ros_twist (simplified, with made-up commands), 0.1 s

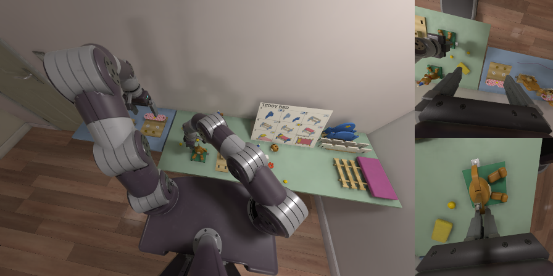R 411 168 85, -1 3 -100, -100 2 1, 9. L 419 376 383, 0 0 -100, 0 100 0, 94. Base. Camera 10 12 909, 50 7 -86, 14 -99 0

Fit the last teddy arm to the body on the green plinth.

right_twist: {linear: {x: 0.000, y: 0.000, z: -0.020}, angular: {x: 0.00, y: 0.00, z: 0.00}}
right_gripper: {position: 0.000}
left_twist: {linear: {x: 0.000, y: 0.000, z: 0.000}, angular: {x: 0.00, y: 0.00, z: 0.00}}
left_gripper: {position: 0.094}
cmd_vel: {linear: {x: 0.000, y: 0.000}, angular: {z: 0.00}}
